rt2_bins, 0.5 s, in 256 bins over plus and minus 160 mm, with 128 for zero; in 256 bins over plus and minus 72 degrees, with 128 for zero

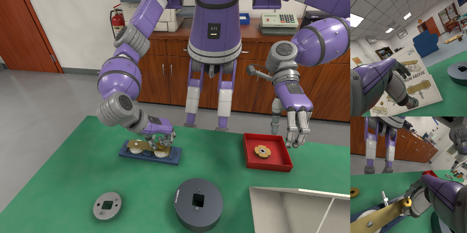R 523 -121 64, 0 -1 -100, -61 79 -1, 21, tips 15 27 124, 24 63 126, 6 63 125, -10 40 65. L 530 218 172, 42 2 -91, -88 -22 -41, 66, tips 15 -6 124, 24 -87 126, 6 -87 125, -10 -40 66. Base. Camera 912 40 534, -74 -20 -65, -22 97 -5

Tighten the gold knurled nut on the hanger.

0 128 128 127 128 127 41 244 129 137 125 127 122 126 128 123 126 128 128 124 128 128 128 128 128 128 79 128 128 128 128 128 128 128 128 128 128 128 128 128 128 128
